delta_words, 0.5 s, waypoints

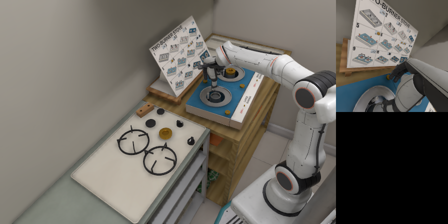R 158 812 1008, 1 100 4, -17 -3 98, 72, tips 21 20 177, 34 113 178, 9 113 178, -14 57 93, -30 56 85. Base. Camera 942, -6 71 70, 100 8 0

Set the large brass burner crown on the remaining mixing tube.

R left 136 down 21 near 134 tipnear 1t500500500i500500500r500500500l500500500 B500500500
